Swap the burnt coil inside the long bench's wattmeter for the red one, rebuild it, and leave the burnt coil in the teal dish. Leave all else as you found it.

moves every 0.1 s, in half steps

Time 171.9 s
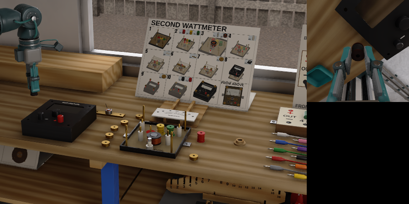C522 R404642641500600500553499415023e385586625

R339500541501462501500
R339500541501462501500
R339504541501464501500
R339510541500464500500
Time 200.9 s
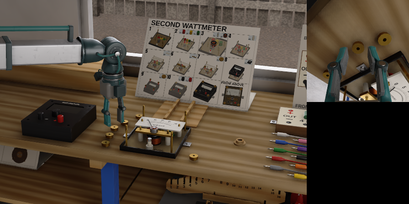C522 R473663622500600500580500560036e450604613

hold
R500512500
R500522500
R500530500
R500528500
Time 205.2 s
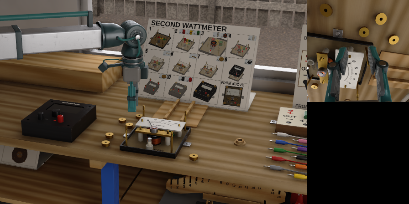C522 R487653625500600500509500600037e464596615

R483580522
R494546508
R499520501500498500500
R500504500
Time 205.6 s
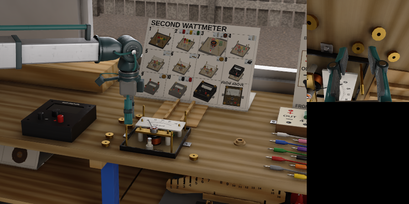C522 R485663628500600500507500600037e462605618

hold
hold
R500510500
R500520500
R501526501
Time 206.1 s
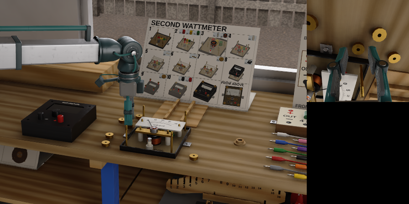C522 R485664628500600500507500600037e462606618

R501526501
hold
hold
hold
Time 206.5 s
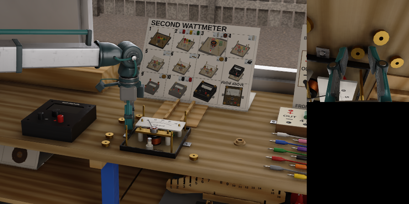C522 R485668628500600500507500600037e462609618

R500500500501500501476
hold
hold
hold
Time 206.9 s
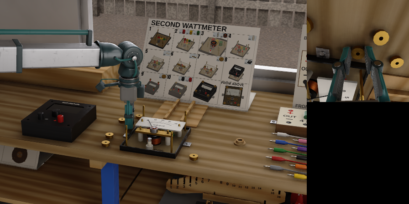C522 R485668628499600500507500600025e463609618

hold
hold
hold
hold
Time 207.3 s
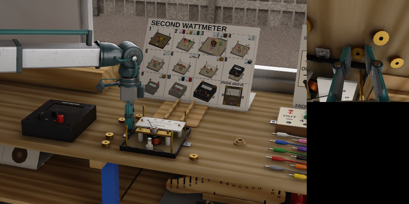C522 R485668628499600500507500600024e463609618

R500472500500498500500
R500442497500496500500
R507398490
R517374478500496500500
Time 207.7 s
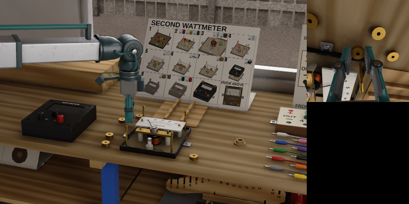C522 R485660627500600500505500600024e463602617

R543378453500496500500
R568404423500494500500
R591446398500494500500
R605478385500494500500
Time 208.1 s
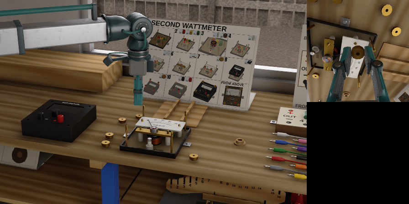C522 R495643617500600501502500600024e472587608

R610506380
R604524386499496499500
R579544410499494499500
R553556437
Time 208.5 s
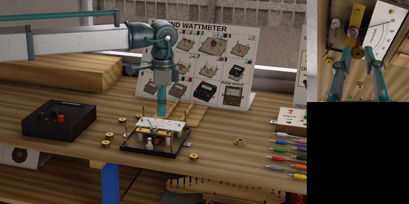C522 R510645600499600500500500600024e488589592

R527550468
R512536486
hold
hold
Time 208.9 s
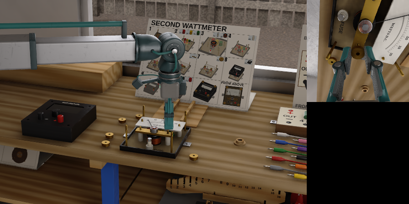C522 R515652594500600500498500600024e491595588

hold
hold
R499504501
R499508501
R499512501
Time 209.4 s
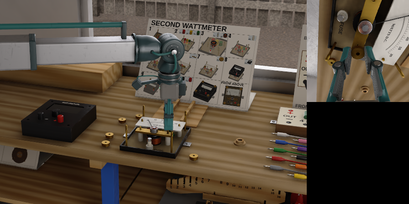C522 R515653594500600500498500600024e491596589

R500514500
R500518500
R500518500
R500514500
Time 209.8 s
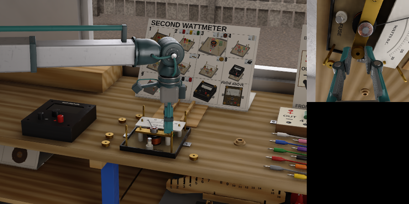C522 R515656594500600500498500600024e491598589

hold
hold
R500504500501548501500
R500504500500598500500
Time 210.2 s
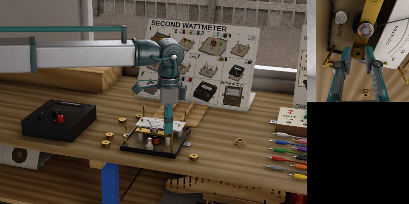C522 R515656594500600500499500600024e491599589

R500504500500640500500
R501504501500654500500
R501504501500656500500
R501504501500658500500
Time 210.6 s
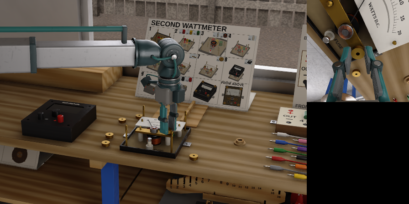C522 R515656594500600500575500566024e491599589

R501504501500658500500
R501504501500658500500
R501504501500658500500
R501504501500658500500
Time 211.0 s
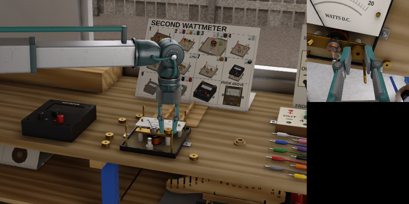C522 R515656594500600500599500483024e491599588

R501504501500658500500
R501504501500658500500
R501504501500658500500
R501504501500658500500
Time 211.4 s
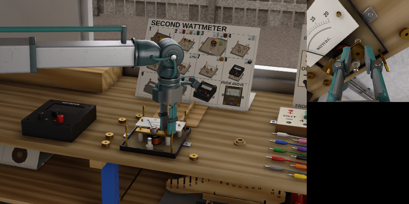C522 R515656594500600500548500412024e491599588

R501504501500658500500
R501504501500656500500
R501504501500656500500
R503502500500658500500
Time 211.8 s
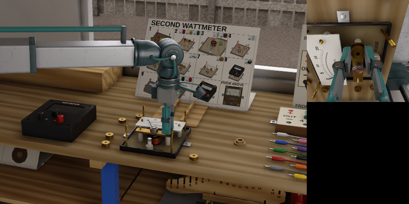C522 R515656594500600500462500408024e491599588

R503502500501658501500
R503502500501658501500
R503502500501658501500
R501502501499658501500
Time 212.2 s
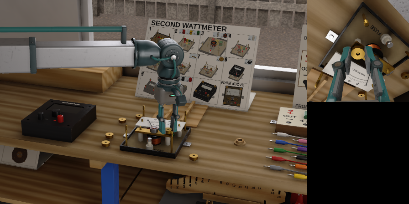C522 R515657594500600501404500472024e491599588

R501502501499658501500
R501502501499656501500
R500502500501656501500
R500502500501648501510
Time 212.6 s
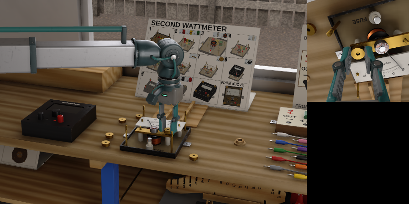C522 R515657594500600500419500558024e491599589

R500502500501612501506
R500502500501558501500
R500502500500478500500
R500500500500412500500
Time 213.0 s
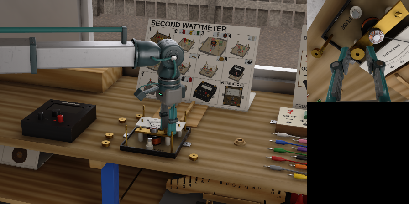C522 R515657594500600501451499587030e491599588

R500500500500368500500
R500500500500350500500
R500500500500344500500
R500500500500344500500
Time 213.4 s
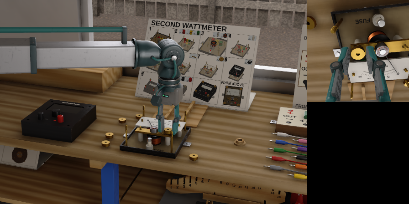C522 R515657594500600500403500526030e491599588

R500500500500344500500
R500500500500344500500
R500500500501344499500
R500500500501344499500
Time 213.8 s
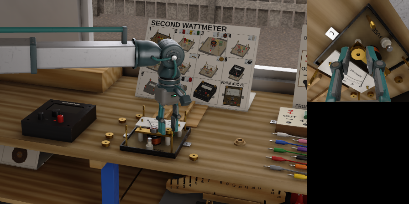C522 R515657594500600500420500441030e491599589

R500500500501344499500
R500500500500342500500
R500500500500342500500
R500500500500344500500
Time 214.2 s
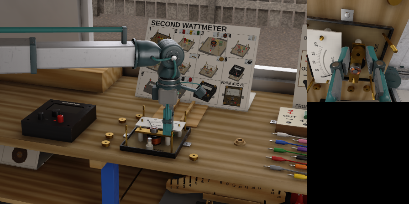C522 R515657594500600501497501400030e491599588

R500500500500344500500
R500500500500344500500
R500500500501344499500
R500500500501344499500
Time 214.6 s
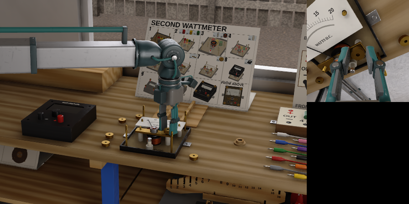C522 R515657594499600500568501427030e491599589

R500500500501344499500
R500500500499344499500
R500500500499344499500
R500500500500342500500
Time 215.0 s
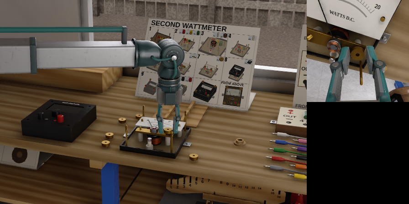C522 R515657594500600500598500518030e491599589

R500500500500342500500
R500500500501350499483
R500500500501390499500
R500500500500444500500
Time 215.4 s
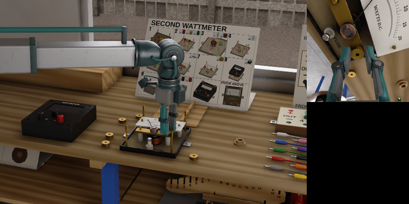C522 R515657594500600500552500585023e491599588

R501500501500522500500
R501500501500588500500
R501500501500634500500
R501500501500652500500
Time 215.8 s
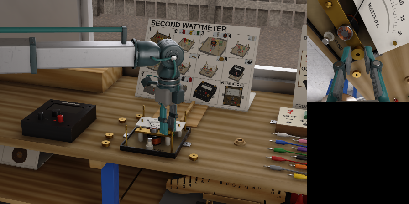C522 R515657594500600500575500566022e491599588

R501500501500656500500
R501500501500656500500
R501500501500656500500
R501500501500656500500
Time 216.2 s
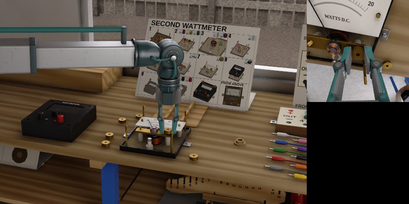C522 R515657594500600500600500494022e491599588

R501500501500656500500
R501500501501656501500
R501500501501656501500
R501500501501658501500
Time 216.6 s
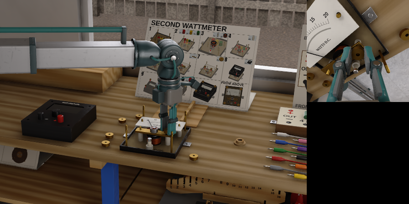C522 R515657594500600500548500412022e491599589

R501500501501658501500
R501498501501658501500
R501498501501656501500
R501498501501656501500
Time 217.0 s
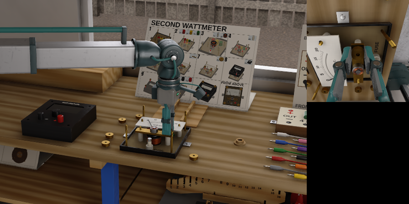C522 R515657594500600500461500408022e491599589

R501498501500656500500
R501498501500656500500
R501498501500656500500
R501498501500656500500
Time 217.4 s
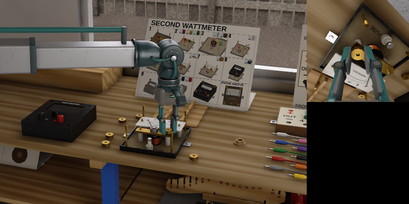C522 R515657594500600500407500462022e491599588

R501498501500658500500
R501498501500658500500
R501498501500658500500
R501498501501648501510
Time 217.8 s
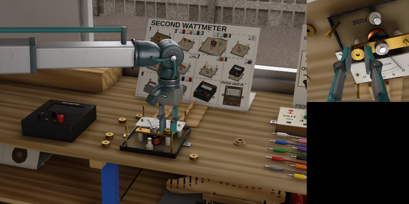C522 R515657594500600500419500558022e491599589

R501498501501610501508
R501498501500566500500
hold
hold
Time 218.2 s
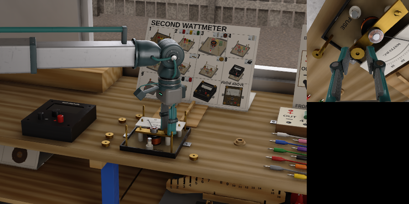C522 R515657594500600500457500590030e491599589

hold
hold
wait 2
R500500500500450500500
R500500500500400500500
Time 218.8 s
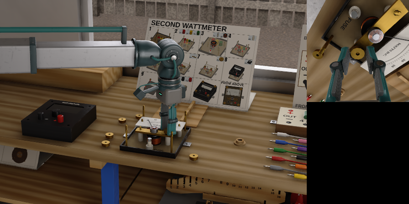C522 R515657594500600500453500588030e491599589

R500500500500360500500
R500500500500348500500
R500500500500346500500
R500500500500344500500
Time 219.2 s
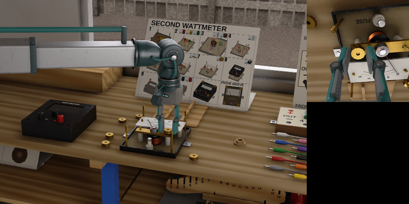C522 R515657594500600500403500525030e491599589

R500500500500344500500
R500500500500344500500
R500500500500344500500
R500500500500344500500
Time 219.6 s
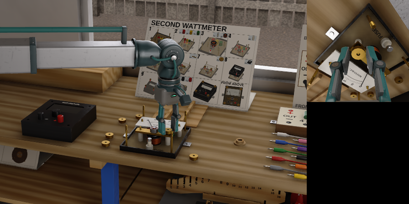C522 R515657594500600500414500450030e491599589

R500500500500344500500
R500500500500344500500
R500500500500344500500
R500500500500344500500
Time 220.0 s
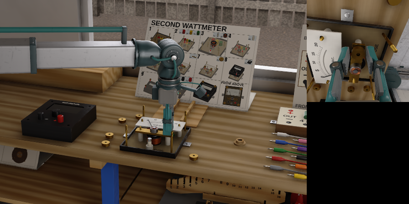C522 R515657594500600500496500400030e491599589

R500500500500344500500
R500500500500342500500
R500500500500342500500
R500500500500344500500
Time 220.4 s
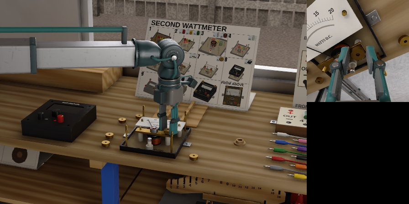C522 R515657594500600500576500435030e491599589

R500500500500344500500
R500500500501344499500
R500500500501344499500
R500500500501344499500
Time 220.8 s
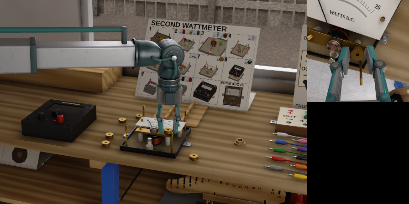C522 R515657594500600501598500519030e491599588

R500500500500344500500
R500500500500350500483
R500500500500388500500
R500500500500442500500
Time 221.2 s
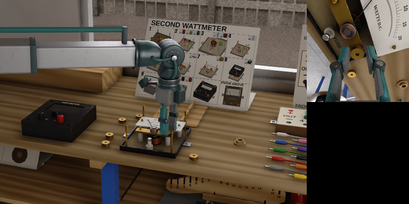C522 R515657594500600500552500585030e491599588

R500500500500522500500
R501500501500590500500
R501500501500634500500
R501500501500650500500
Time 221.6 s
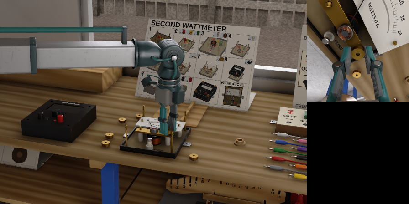C522 R515657594500600501575500566024e491599588

R501500501500656500500
R501500501500658500500
R501500501499658501500
R501500501499658501500
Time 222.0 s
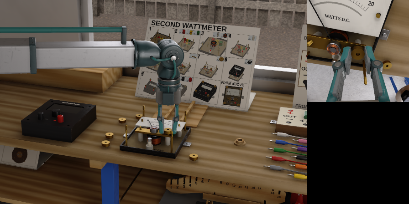C522 R515657594500600501598500483024e491599588

R501500501499658501500
R501500501500658500500
R501500501500658500500
R501500501500656500500
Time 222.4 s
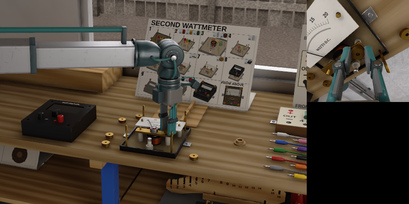C522 R515657594500600500547500412024e491599589

R501498501500656500500
R501498501500656500500
R501498501500656500500
R501498501500656500500
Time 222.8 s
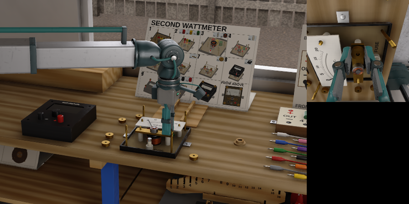C522 R515657594500600500461500408024e491599589

R501498501500656500500
R501498501500656500500
R501498501500656500500
R501498501500658500500
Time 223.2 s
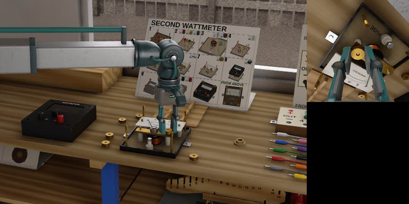C522 R515657594500600500404500473024e491599589

R501498501500658500500
R501498501501658501500
R501498501501656501500
R501498501501648501510
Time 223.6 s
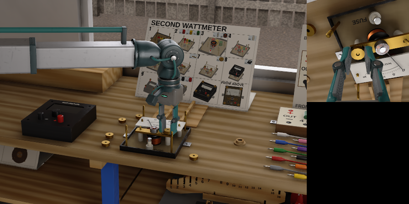C522 R515657594500600500419500559024e491599589

R501498501501610501506
R501498501501558501500
R501498501500478500500
R500500500500412500500
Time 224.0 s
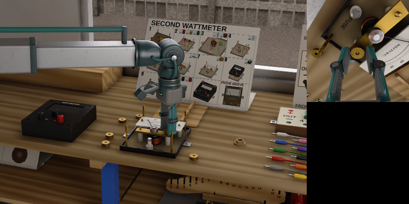C522 R515657595500600500451500587030e491599589

R499500499500368500500
R500500500500350500500
R500500500500346500500
R500500500500344500500
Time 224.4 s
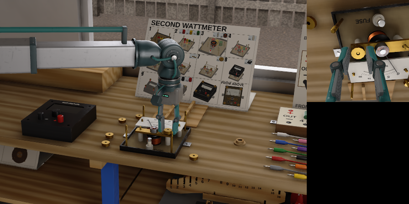C522 R515657594500600500403500526030e491599589

R500500500500344500500
R500500500500342500500
R500500500500344500500
R500500500500344500500
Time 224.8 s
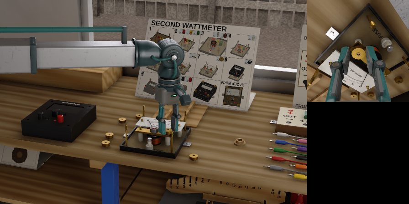C522 R515657594500600500420500441030e491599589

R500500500500344500500
R500500500500344500500
R500500500500344500500
R500500500500344500500
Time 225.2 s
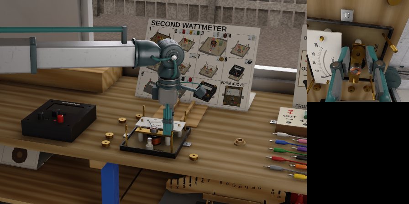C522 R515657594500600500496500400030e491599589

R500500500500344500500
R500500500500344500500
R500500500500344500500
R500500500500344500500
